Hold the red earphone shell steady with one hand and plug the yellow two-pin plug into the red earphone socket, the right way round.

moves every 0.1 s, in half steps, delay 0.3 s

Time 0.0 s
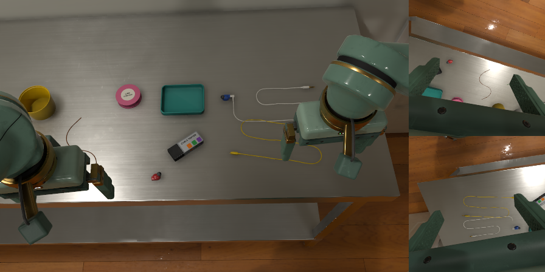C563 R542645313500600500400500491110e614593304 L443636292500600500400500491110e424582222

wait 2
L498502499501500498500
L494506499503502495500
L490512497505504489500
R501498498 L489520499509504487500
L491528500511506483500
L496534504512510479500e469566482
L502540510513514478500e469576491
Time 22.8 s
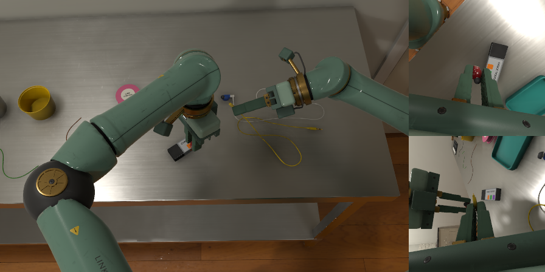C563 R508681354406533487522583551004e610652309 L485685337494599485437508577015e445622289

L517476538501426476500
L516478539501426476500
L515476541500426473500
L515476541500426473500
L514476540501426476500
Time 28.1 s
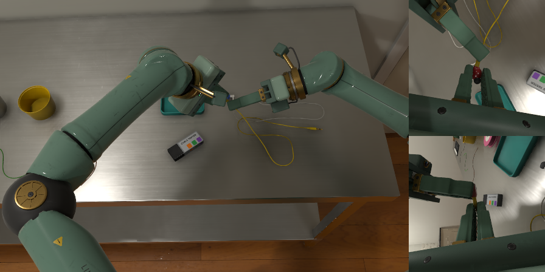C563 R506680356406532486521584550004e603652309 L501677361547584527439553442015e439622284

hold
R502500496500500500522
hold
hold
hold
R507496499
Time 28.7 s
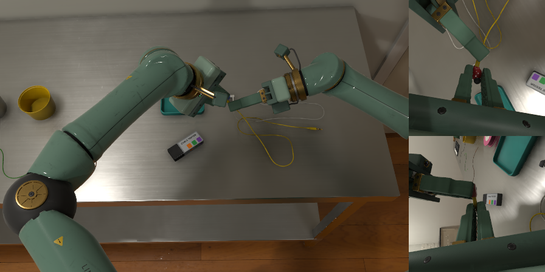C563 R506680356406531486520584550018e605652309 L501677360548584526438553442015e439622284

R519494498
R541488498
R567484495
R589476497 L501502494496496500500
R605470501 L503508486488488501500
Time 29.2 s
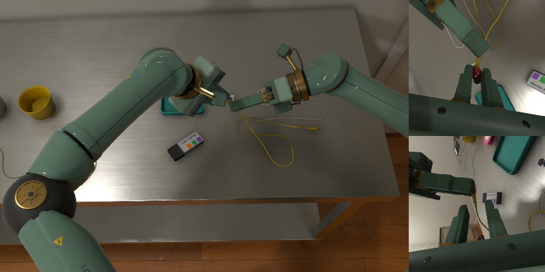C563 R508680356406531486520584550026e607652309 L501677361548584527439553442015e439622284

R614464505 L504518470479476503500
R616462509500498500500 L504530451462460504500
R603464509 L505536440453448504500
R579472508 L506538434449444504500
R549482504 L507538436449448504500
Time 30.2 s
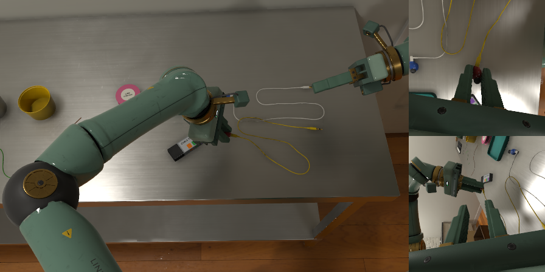C563 R550668358406531486520584550026e639646304 L503690342536593503485509402015e442616286

L501526498
R501498498 L501512498
hold
hold
hold
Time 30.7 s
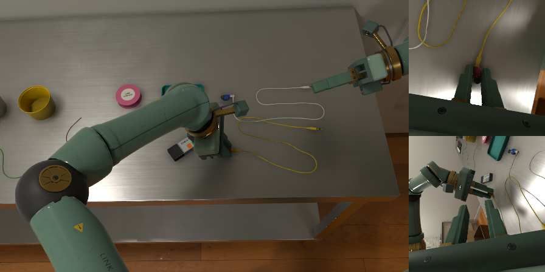C563 R549668358406531486520584550026e639646304 L504700338536593498495500400015e443620288

hold
L500500500
L500504500
L501506498
L499504497
L499504497
L501504498
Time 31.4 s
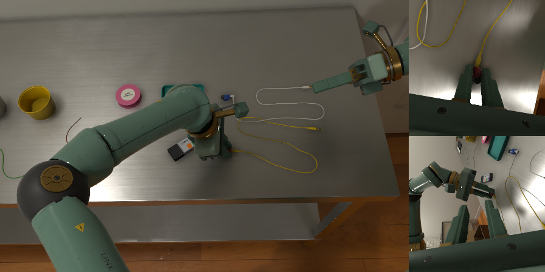C563 R550668358406531486520584550026e639646304 L504701339536593498495500400015e444621288

L500504500
L500498500
hold
hold
hold
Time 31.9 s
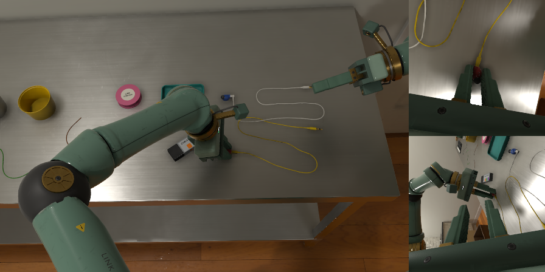C563 R550668358406531486520584550026e639646304 L504702338536593498495500400015e444621288

hold
L501500498
hold
hold
L501498498500500500514
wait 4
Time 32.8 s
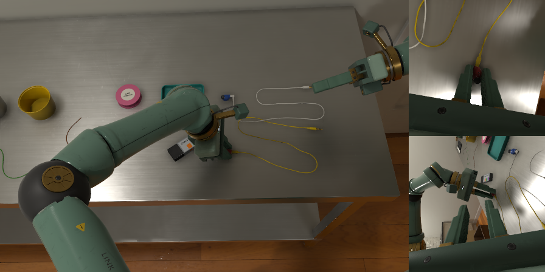C563 R550668358406531486520584550026e639646304 L504702338536593498495500400023e444621288

hold
L498482499
L498460499500500500532
L493430501
L488412501
L484406501
L487412500
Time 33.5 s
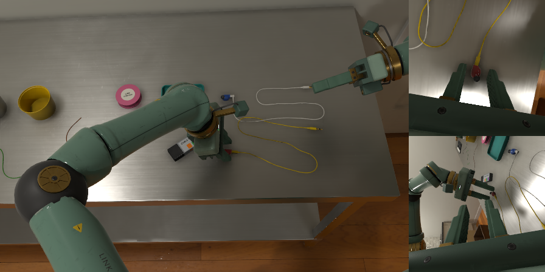C563 R549668358406531486520584550026e639646304 L504698338536593498495500400049e443619287

L491438500
L494468499
hold
L500496500
hold
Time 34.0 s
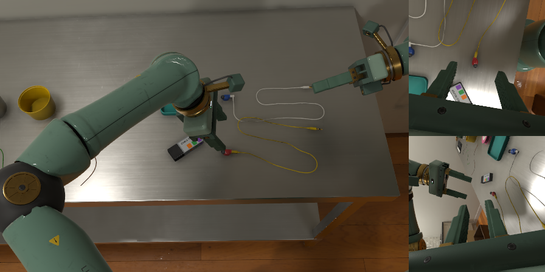C563 R550668358406531486520584550026e639646304 L501676339536593498495500400061e440608282

hold
hold
hold
hold
hold
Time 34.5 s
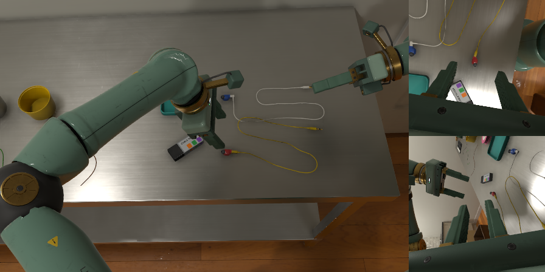C563 R550668358406531486520584550026e639646304 L500675339536593498495500400061e440608282

hold
hold
hold
hold
hold
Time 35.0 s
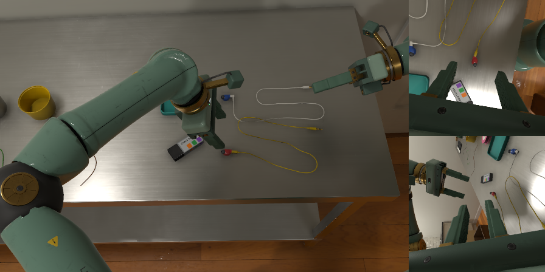C563 R550668358406531486520584550026e639646304 L500675339536593498495500400061e440608282

done
